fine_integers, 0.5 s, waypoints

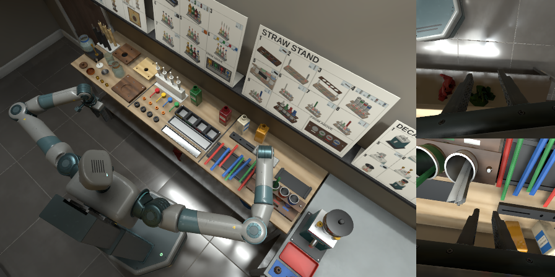R 596 -577 137, 34 -7 -94, 20 98 0, 28. L 423 426 85, 0 0 -100, 0 100 0, 55. Base. Camera -37 -578 1488, 40 23 -89, 46 -89 -2
59592,-57679,13687,2811,27795,-482,2834,42271,42553,8515,40,31397,49,5524,0,0,0

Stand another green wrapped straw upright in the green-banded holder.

61907,-52608,6606,3441,32609,131,2834,42284,42591,8465,39,31400,8,5524,3,-5,-3
